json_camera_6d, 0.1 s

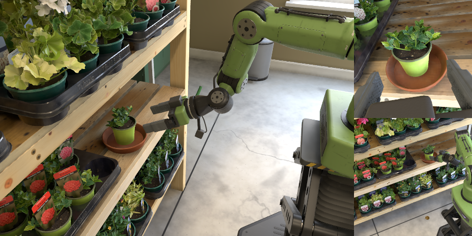R -79 2 985, -92 23 32, 15 -55 82, 94. Camera 655, 1 -83 -56
{"arm": {"position": [-0.079, 0.002, 0.985], "rotation": [-0.367, -0.801, -0.473, 0.147, -0.552, 0.821], "gripper": 0.094}}

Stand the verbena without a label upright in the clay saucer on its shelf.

{"arm": {"position": [-0.073, 0.001, 0.984], "rotation": [-0.364, -0.801, -0.475, 0.144, -0.553, 0.821], "gripper": 0.094}}
